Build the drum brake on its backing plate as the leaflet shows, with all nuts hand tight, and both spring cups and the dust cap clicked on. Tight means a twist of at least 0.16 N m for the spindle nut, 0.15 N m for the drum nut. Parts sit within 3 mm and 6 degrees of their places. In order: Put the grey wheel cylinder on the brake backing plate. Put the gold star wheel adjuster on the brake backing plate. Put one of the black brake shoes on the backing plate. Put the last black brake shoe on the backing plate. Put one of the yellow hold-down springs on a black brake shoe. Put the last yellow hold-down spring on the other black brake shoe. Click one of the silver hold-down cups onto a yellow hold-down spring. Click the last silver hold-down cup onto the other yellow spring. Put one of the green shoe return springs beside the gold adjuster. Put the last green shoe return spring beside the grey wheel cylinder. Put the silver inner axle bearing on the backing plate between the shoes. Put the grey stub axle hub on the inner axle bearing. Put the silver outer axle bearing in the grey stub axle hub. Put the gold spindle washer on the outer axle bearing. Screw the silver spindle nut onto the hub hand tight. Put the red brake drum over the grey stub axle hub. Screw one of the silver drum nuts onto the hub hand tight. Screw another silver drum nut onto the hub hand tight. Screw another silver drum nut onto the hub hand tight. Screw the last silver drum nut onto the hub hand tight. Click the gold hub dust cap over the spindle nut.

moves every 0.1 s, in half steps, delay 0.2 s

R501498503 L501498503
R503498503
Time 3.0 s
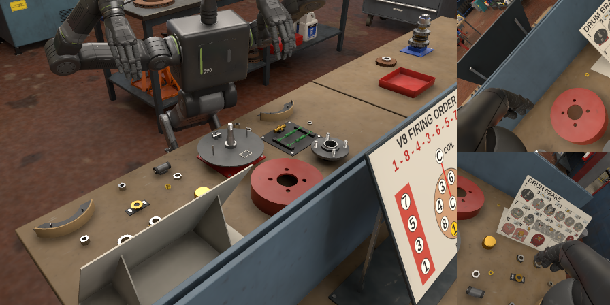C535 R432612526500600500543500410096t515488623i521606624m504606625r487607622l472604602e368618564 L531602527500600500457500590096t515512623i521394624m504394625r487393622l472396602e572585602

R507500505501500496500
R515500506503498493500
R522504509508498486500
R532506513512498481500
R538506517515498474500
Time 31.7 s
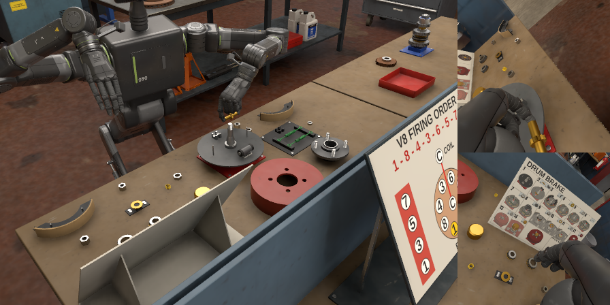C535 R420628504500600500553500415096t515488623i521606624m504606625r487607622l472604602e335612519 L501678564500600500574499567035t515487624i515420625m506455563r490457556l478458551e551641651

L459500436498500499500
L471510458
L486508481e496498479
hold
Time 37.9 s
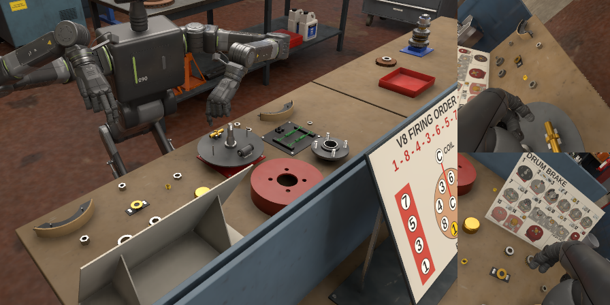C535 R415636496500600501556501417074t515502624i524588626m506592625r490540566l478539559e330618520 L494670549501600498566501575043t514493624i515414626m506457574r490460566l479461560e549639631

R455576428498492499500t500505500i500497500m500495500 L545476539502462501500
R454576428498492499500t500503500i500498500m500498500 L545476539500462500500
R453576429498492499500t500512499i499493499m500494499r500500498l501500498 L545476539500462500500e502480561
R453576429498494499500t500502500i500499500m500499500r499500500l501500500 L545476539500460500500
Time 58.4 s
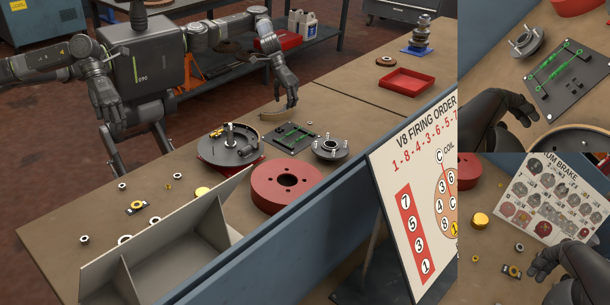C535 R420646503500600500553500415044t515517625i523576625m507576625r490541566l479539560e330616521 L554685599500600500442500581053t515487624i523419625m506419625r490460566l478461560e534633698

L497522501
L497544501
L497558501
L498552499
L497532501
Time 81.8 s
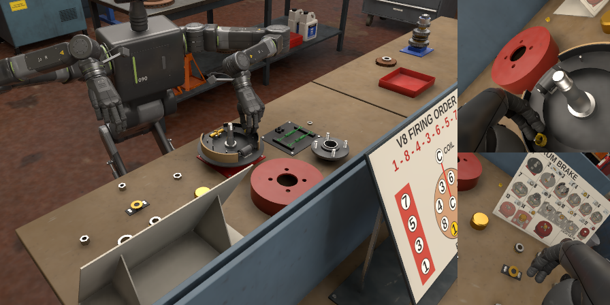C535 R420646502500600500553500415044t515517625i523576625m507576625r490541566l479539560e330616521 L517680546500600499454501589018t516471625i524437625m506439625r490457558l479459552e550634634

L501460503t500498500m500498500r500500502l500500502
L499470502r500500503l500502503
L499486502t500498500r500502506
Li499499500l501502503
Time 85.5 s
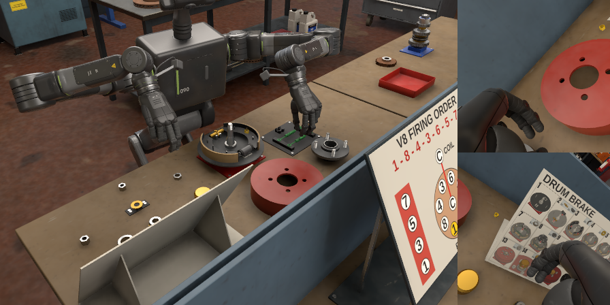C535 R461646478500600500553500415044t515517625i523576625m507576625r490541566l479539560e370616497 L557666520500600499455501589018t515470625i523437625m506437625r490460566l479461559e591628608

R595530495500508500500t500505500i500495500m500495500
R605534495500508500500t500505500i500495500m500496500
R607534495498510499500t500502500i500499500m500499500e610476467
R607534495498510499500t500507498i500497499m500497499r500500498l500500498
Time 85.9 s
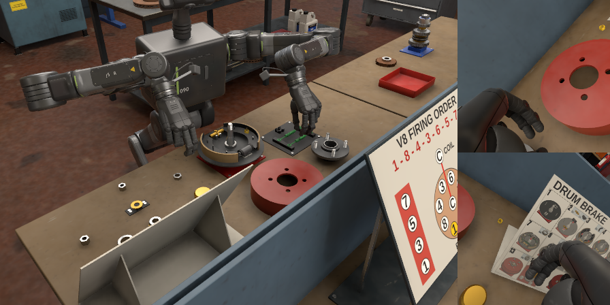C535 R474651476500600500550500413034t515522625i524571625m507571625r490541566l479539560e383612490 L557666520500600499455501589018t515470625i523437625m506437625r490460566l479461559e591628608

R605534495498510499500t500502500i500499500m500499500r500499500l500501500
R605534495499508497500t500505499i499497500m500498500r500500499l500501499
R606536493499508497500t500504499m500498500r500500497l500500497
R605536490499510497500t500498500i500500501m500500501r500500501l500500501e612508500
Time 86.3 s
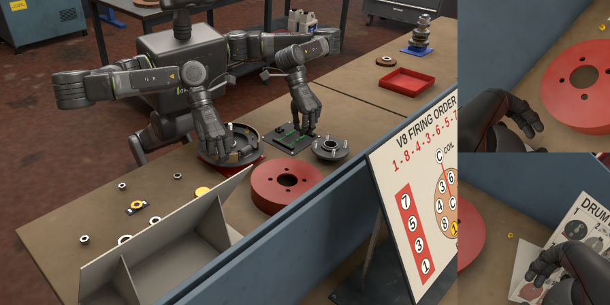C535 R493657475499600500545500410026t515527624i524568625m507568625r490541565l479539559e406609484 L557666520500600499455501589018t515470625i523437625m506437625r490460566l479461559e591628608

R602540481498512499500t500496501i501501500l500500501
R587544459498512499500m500501500r500500502l500500502
R566550436498512499500
R545552415499514497500
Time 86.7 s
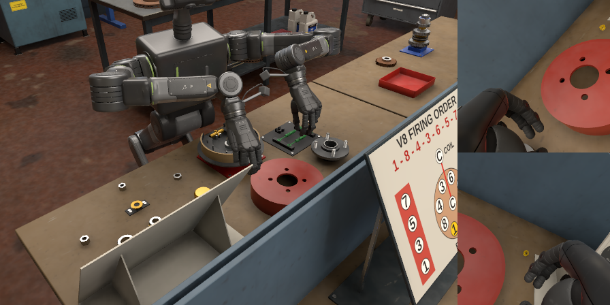C535 R517666473500600500538500407025t515528624i524567626m507567626r490540565l479539559e429611484 L557666520500600499455501589018t515470625i523437625m506437625r490460566l479461559e591628608

R528552403499514497500e540540503
R519550400499514497500e539538505
R517550399499514497500e546544508
R517552403498512499500e553550513
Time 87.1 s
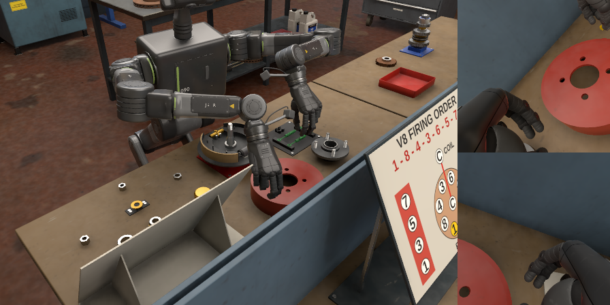C535 R528676458500600500529500404026t515526624i524567625m507567625r490540566l479539559e442619485 L558666520500600499455501589018t515470625i523437625m506437625r490460566l479461559e591628608

R515552409498512499500e557552519
R510548433498508499500
R504538458499506497500
R499522482
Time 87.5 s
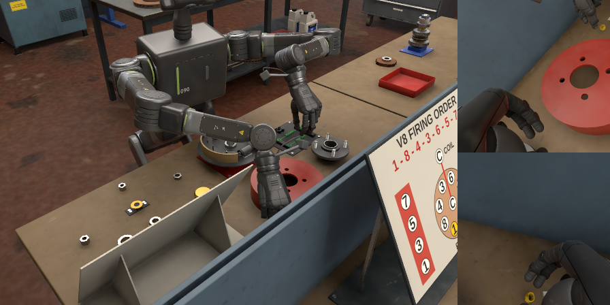C535 R532686441500600500522500402026t515526624i524567625m507567625r490540566l479539559e452628488 L558666520500600499455501589018t515470625i523437625m506437625r490460566l479461559e591628608

hold
R496498499
hold
hold
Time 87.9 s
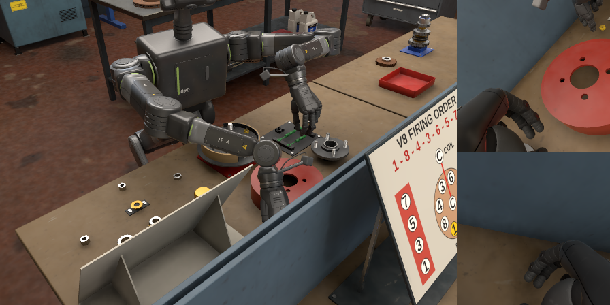C535 R534693434500600500518500402026t515526624i524567625m507567625r490540566l479539559e456633489 L558666520500600499455501589018t515470625i523437625m506437625r490460566l479461559e591628608

hold
hold
R495496502
hold
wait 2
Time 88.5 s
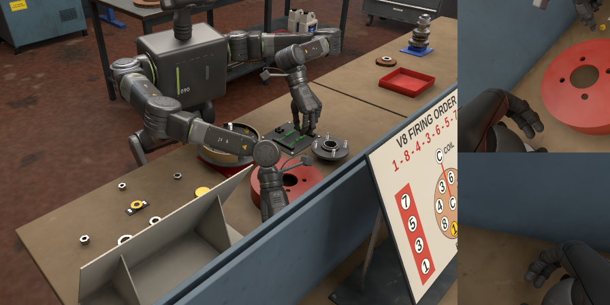C535 R534693434500600500518500402026t515526624i524567625m507567625r490540566l479539559e456633489 L558666520500600499455501589018t515470625i523437625m506437625r490460566l479461559e591628608

R499480502
R499458502
R497434501
R496420500
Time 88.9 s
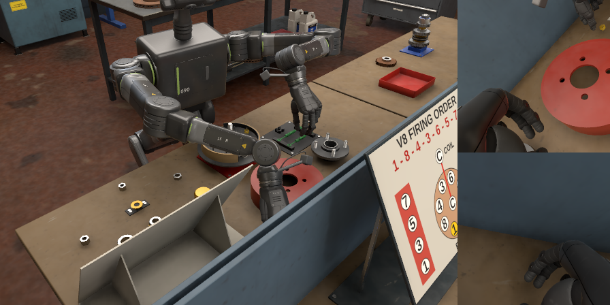C535 R534691434501600500518500402026t515526624i524567625m507567625r490540566l479539559e455633489 L558666520500600499455501589018t515470625i523437625m506437625r490460566l479461559e591628608

R497414501
R497418501e507458509
R499436504
R497452501
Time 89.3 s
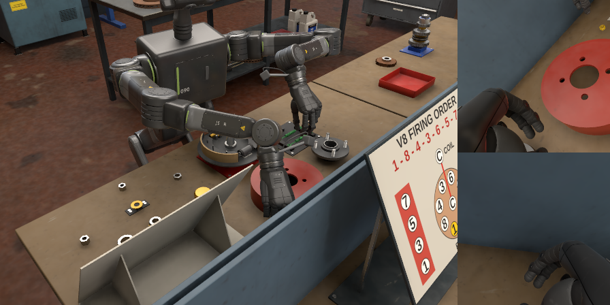C535 R533676433501600500518500402026t515526624i524567625m507567625r490540566l479539559e455626489 L557666520500600499455501589018t515470625i523437625m506437625r490460566l479461559e591628608

R497474501
hold
hold
hold
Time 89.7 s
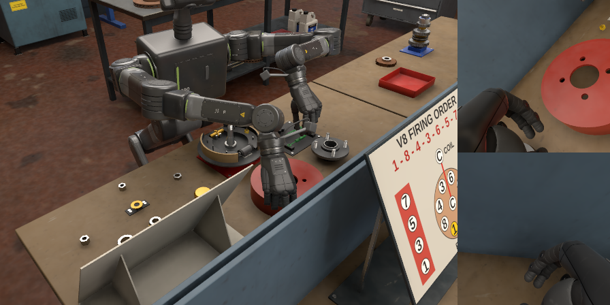C535 R534668434500600500518500402026t515526624i524567625m507567625r490540566l479539559e455621490 L558666520500600499455501589018t515470625i523437625m506437625r490460566l479461559e591628608

R497516501
R496536500
R496562499
R497576497499500502500
R498584499
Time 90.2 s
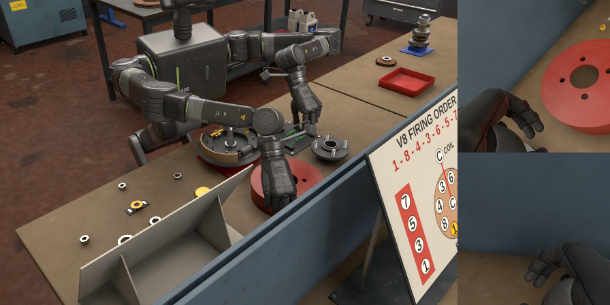C535 R534671434500600500518500402026t515526624i524567625m507567625r490540566l479539559e455622490 L558666520500600499455501589018t515470625i523437625m506437625r490460566l479461559e591628608

R498580499
R496562500e506530500
R496544500e506520502
R497520501
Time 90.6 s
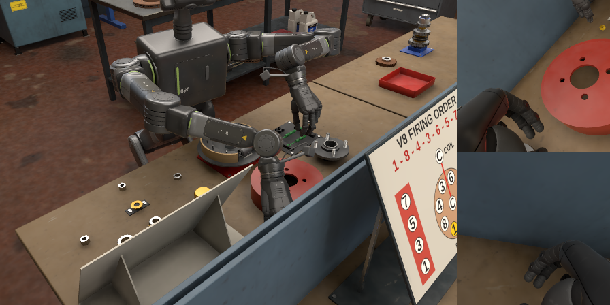C535 R534687433499600500518500402026t515526624i524567625m507567625r490540566l479539559e456631489 L558666520500600499455501589018t515470625i523437625m506437625r490460566l479461559e591628608

R497508501
hold
hold
R497480501
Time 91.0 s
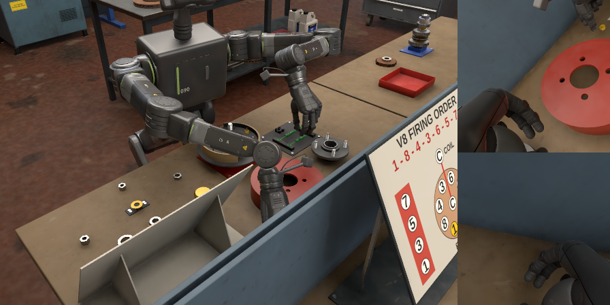C535 R534693433500600500518500402026t515526624i524567625m507567625r490540566l479539559e457633490 L558666520500600499455501589018t515470625i523437625m506437625r490460566l479461559e591628608

R497460501
R497434501
R497420503
R497414501
R497418501
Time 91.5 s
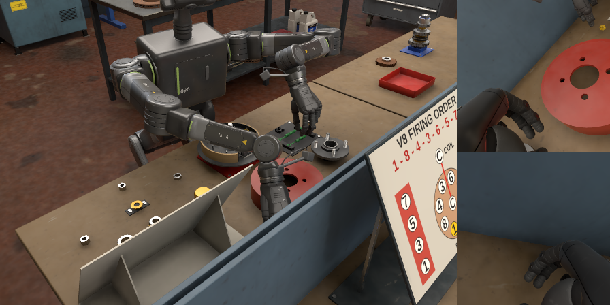C535 R534687433500600500518500402026t515526624i524567625m507567625r490540566l479539559e456630489 L558666520500600499455501589018t515470625i523437625m506437625r490460566l479461559e591628608

R497434501e507466509
R497452501
R496474500
hold
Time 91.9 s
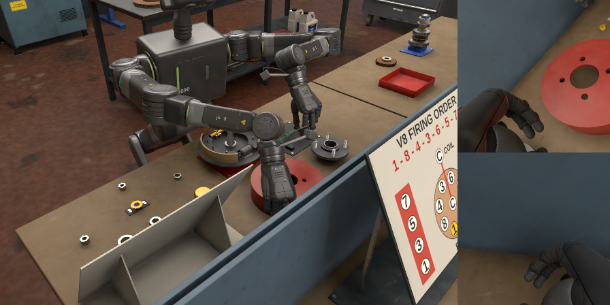C535 R534672433500600500518500402026t515526624i524567625m507567625r490540566l479539559e456623490 L558666520500600499455501589018t515470625i523437625m506437625r490460566l479461559e591628608

R497496501
hold
hold
hold
R497516503
